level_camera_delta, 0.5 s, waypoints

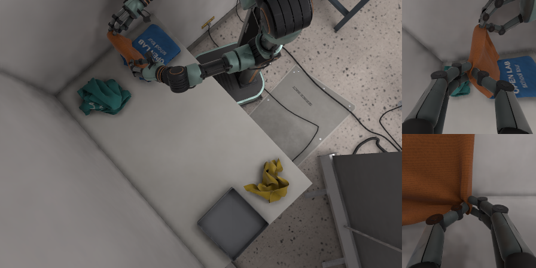R -333 1059 517, -68 13 -72, -9 -99 -10, 0, tips 0 -8 144, 12 6 147, -12 7 146. L -250 1054 381, -75 51 42, 63 38 68, 0, tips 0 12 145, 12 -4 147, -12 -5 147. Base. Camera 1322, 0 99 10, 100 0 0

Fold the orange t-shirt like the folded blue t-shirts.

R496502500500500500500t500526484i500475486m500478488 L497502499500500500500t500472484i500522487m500524487 B559530504
